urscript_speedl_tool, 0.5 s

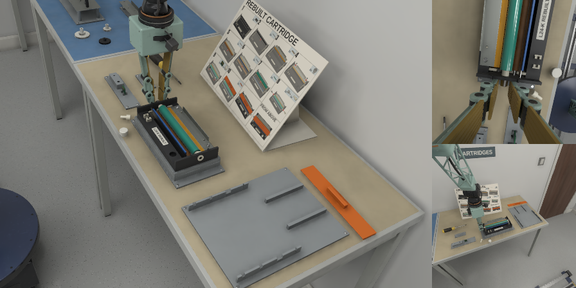R -109 750 1039, 0 100 0, -86 0 -51, 24. Base. Camera 818, 6 66 75, 100 -8 0

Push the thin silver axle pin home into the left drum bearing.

speedl(in_tool([-0.012, 0.015, -0.062, 0.00, -0.01, -0.17]), a=5)
rq_move(220)
set_base([0.000, 0.000, 0.000])
